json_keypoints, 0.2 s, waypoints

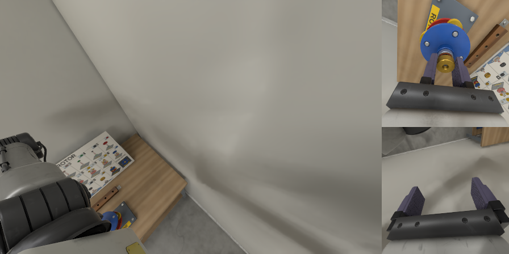R 189 -193 792, 0 0 -100, 0 100 0, 94. L -108 340 179, 0 0 -100, -27 96 0, 32. Base. Camera 213 47 959, 41 37 -83, 67 -74 0
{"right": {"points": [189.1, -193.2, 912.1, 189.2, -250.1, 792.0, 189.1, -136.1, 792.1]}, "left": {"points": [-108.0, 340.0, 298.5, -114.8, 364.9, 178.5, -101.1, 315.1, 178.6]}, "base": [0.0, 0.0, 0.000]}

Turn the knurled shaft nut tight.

{"right": {"points": [188.7, -193.0, 911.9, 188.7, -249.9, 791.9, 188.7, -135.9, 792.0]}, "left": {"points": [-108.7, 340.8, 298.5, -103.9, 362.0, 178.5, -113.4, 319.4, 178.5]}, "base": [-0.1, 0.0, 0.000]}
